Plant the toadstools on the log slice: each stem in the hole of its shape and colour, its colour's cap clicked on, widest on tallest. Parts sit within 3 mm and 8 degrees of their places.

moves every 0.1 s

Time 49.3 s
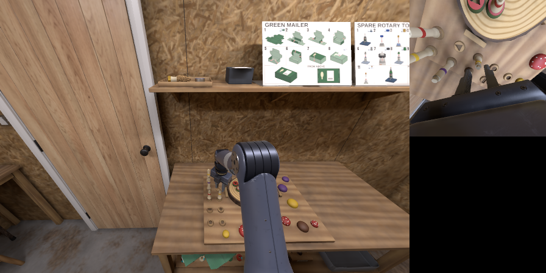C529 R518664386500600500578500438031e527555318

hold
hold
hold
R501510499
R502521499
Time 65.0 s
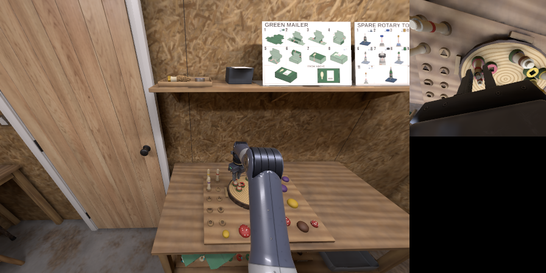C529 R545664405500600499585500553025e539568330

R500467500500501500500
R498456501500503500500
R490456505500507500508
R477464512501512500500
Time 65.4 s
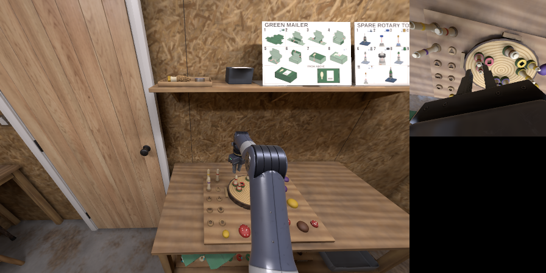C529 R543647407500600499588500548031e538563326

R465479518500516500500
R458496521500517500500
R458512522500517500500
R461523521500516500500
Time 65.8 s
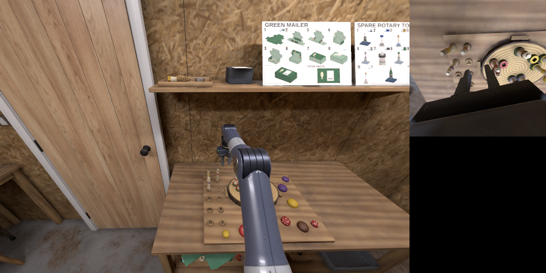C529 R527644416500600499597500525033e530571333

R470528516501513501500
R484526508501508501500
R494517503
R498508501500501500500
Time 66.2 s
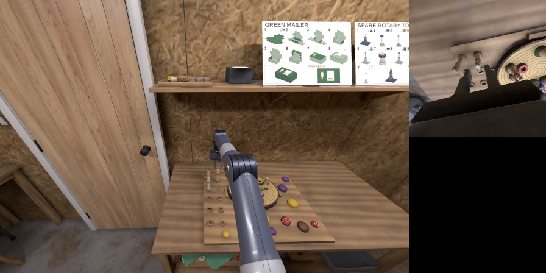C529 R518655421500600499599500512033e526581338

hold
hold
hold
hold
R502511499
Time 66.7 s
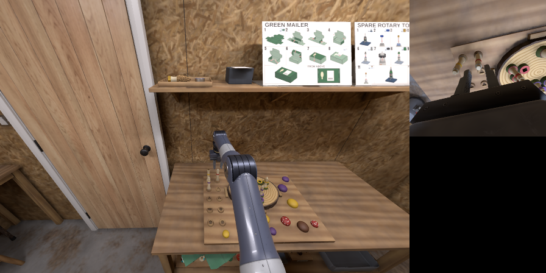C529 R517656421500600499599500511033e526581338

R502523499
R502526499
R501519499
R501510499
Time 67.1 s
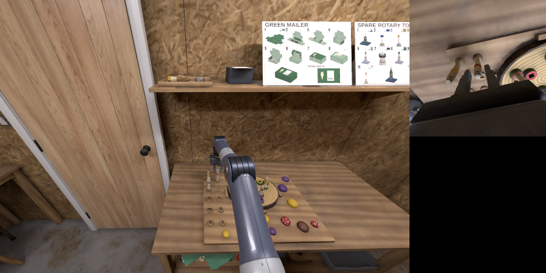C529 R518666421500600499599500511033e526584340

hold
hold
R501499499500500500467
hold
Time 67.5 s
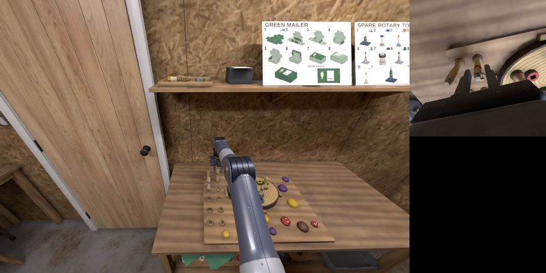C529 R518667421500600499599500511030e526584340

hold
hold
hold
hold
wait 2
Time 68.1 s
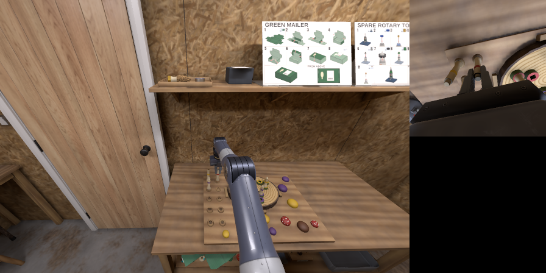C529 R518667421500600499599500511016e526584340

R500486499
R502472498
R512461493501497500500
R523457489500493500500
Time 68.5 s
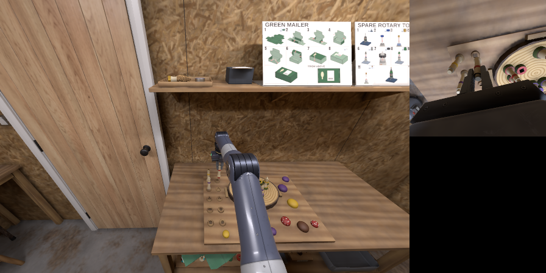C529 R522654419500600500599500515016e527579337

R531458485500491501500
R535463483500490500500
R540466481500490500500
R542472480500490500500
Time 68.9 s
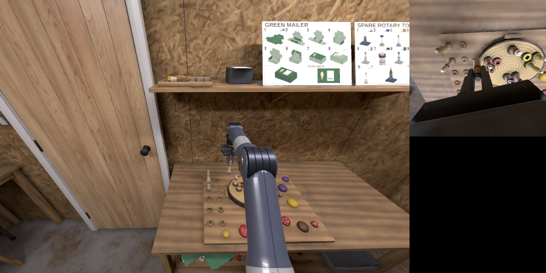C529 R537638412499600500596501530016e535567329

R545482479500490500500
R544495479500491500500
R537517483500491500500
R524535489500492499500
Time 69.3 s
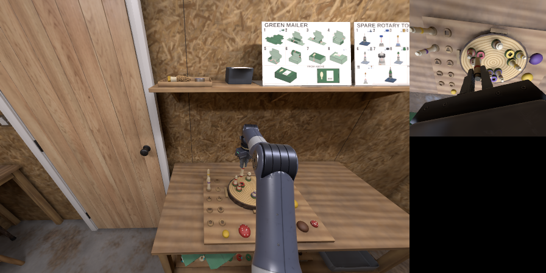C529 R554641405499600500590501543016e542560323

R512538494
R503528498500499500500
R500515499
R500504499
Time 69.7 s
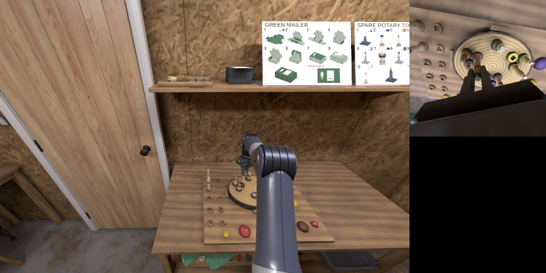C529 R556652404499600500589501545016e544563325

hold
hold
hold
R500502500
R500505500
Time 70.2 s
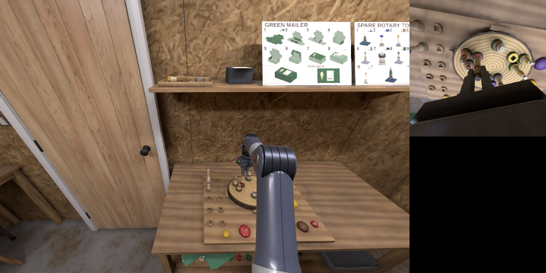C529 R556652404499600500589501545016e544563325

R500507500
R500509499
R500511499
R500511499
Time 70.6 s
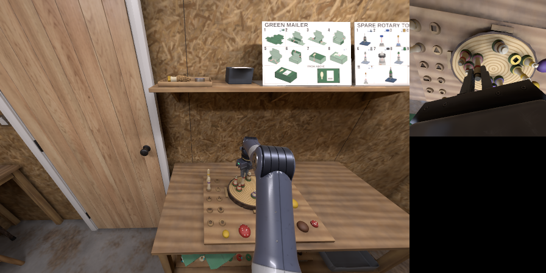C529 R556657404499600500589501545016e544565327

R500506499
R500502499
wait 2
R500502499500500500511
hold
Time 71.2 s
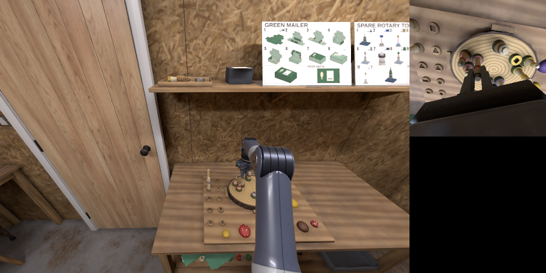C529 R556658404500600500589500545018e544565327

hold
hold
R501492499
R501480499
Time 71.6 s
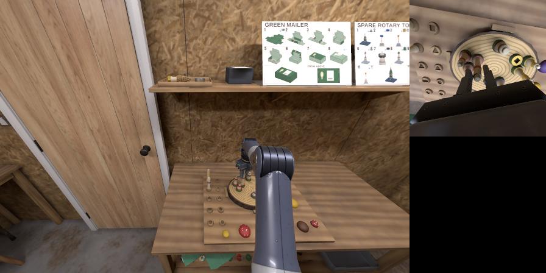C529 R556657404500600500589501545027e544565327

R500467499
R500455499
R491457499500502500506
R474468498500505500500
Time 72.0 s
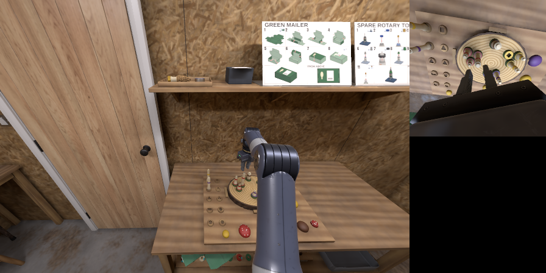C529 R555641404500600500590500544029e543560323

R459483498500508500500
R453497498500510500500
R451506498500511500500
R450510498500512500500
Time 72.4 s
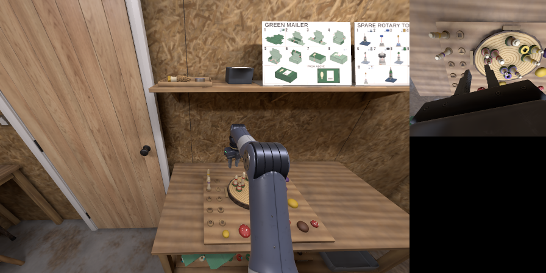C529 R535638404500600500595500530033e534558321

R451513498500512500500
R451517498500512500500
R454520498500512500500
R456524499500512501500
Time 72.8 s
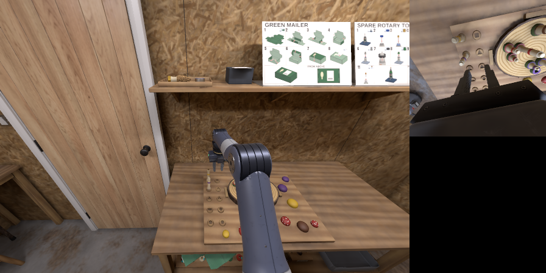C529 R513645403501600500599499512033e525561323

R465525499500509501500
R480524499500505500500
R491517499
R498508499
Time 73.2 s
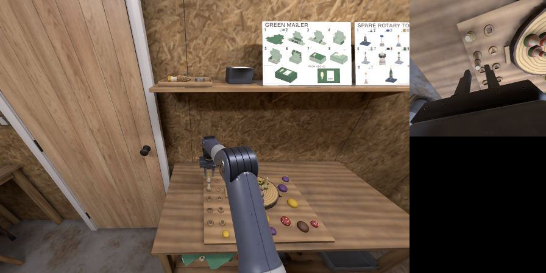C529 R503656403501600499600499503033e519565326

hold
R501499499
hold
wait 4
R502499499
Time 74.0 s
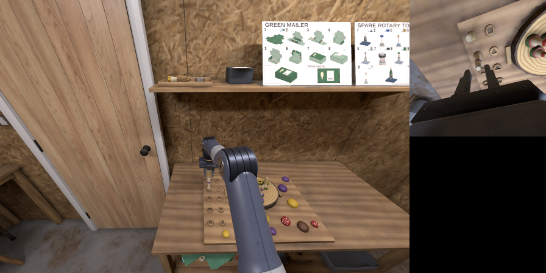C529 R502656403500600499600500503033e519565326

hold
hold
hold
R501511498
R501522498
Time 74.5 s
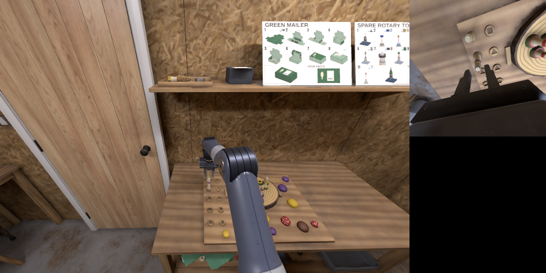C529 R503658403500600500600500503033e519566327

R502525499
R502518500
R501510499
hold
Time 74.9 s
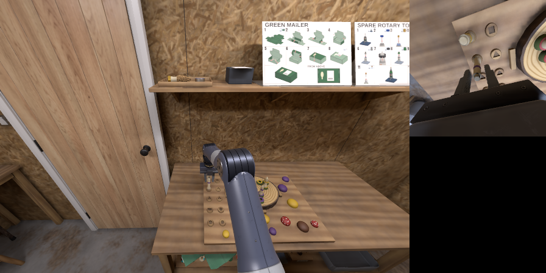C529 R503667403500600499600500503033e519569329

hold
R501499499500500501467
R501499499
hold
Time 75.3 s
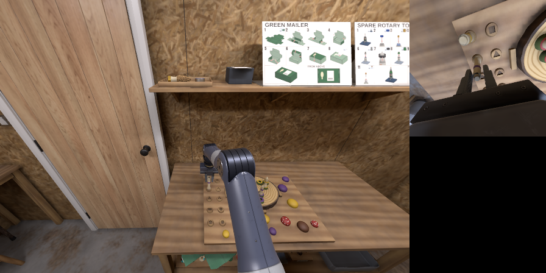C529 R503667403500600499600500503023e519569329

hold
hold
hold
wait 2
R501486499
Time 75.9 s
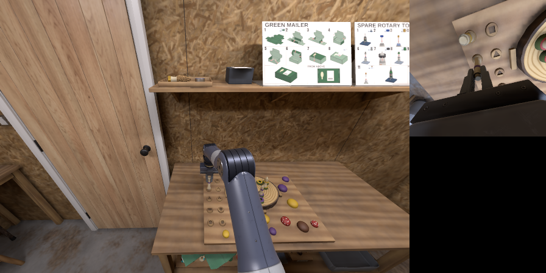C529 R503667403500600499600500503016e519569329

R504473498
R518467493500499500500
R533468487500498500500
R543472483500497500500
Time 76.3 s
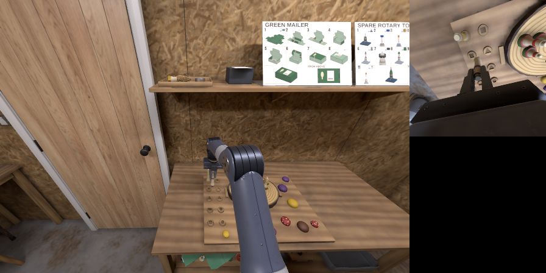C529 R511654400500600500600501504016e523561323

R546477482500497500500
R547481482500497500500
R548483482500497500500
R548485481500497499500
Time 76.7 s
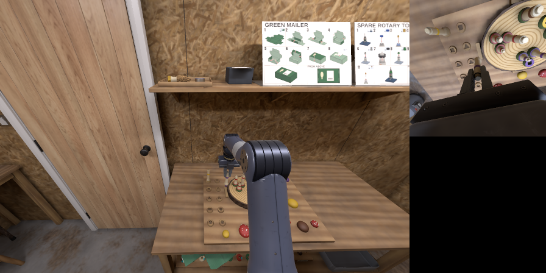C529 R531645393499600500600501509016e533552315

R549487481499496499500
R549490481499496500500
R550493481500497500500
R550495481500497500500
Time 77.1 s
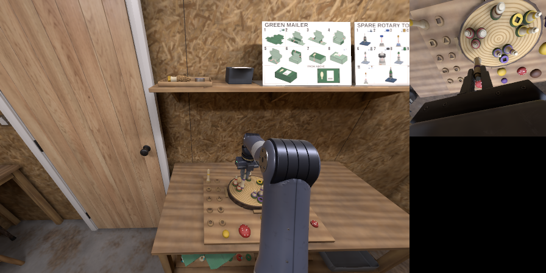C529 R553641385499600500599501515016e541548308

R549500482500496500500
R547509482500497500500
R543518484500497499500
R527524490
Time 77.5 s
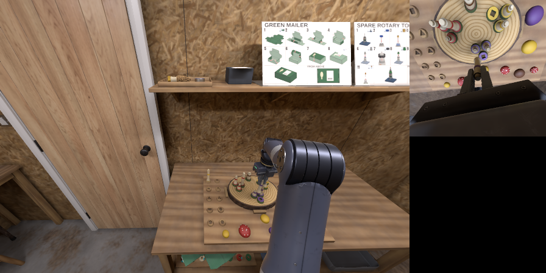C529 R573645378499600500598501520016e550548306

R512523495
R503514498
R500505499
hold
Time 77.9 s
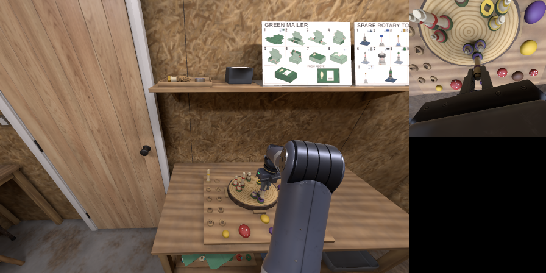C529 R576652376500600499598500520016e552549308

R500499499
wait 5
R499499500
hold
hold
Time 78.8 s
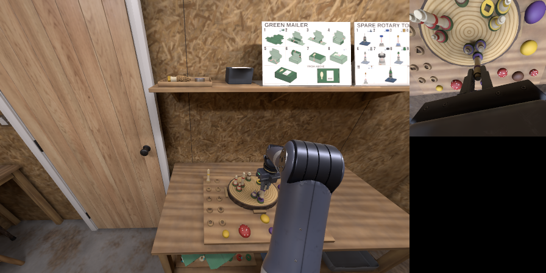C529 R576651376500600499598500520016e551549308

R500500499
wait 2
R500502500
R500506500
R500508500
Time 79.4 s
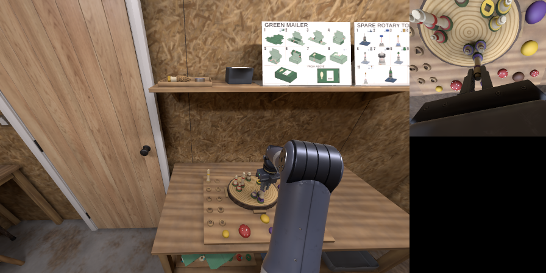C529 R576653377500600500598500520016e552550308

R500509499
R500510499
R500511499
R500507499
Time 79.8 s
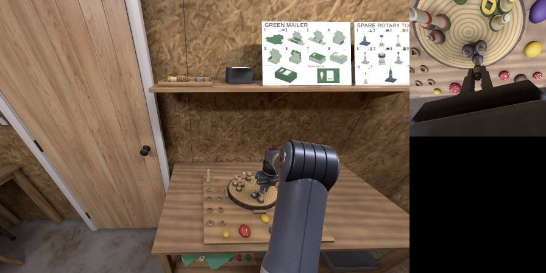C529 R576657377500600499598500520016e552551310

hold
hold
R500502499500500500511
hold
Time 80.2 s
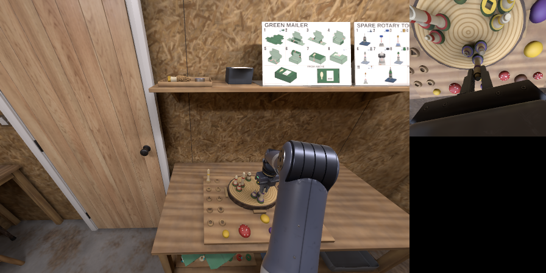C529 R576658377500600499598500520021e552551310

hold
hold
R501492500
R501479500
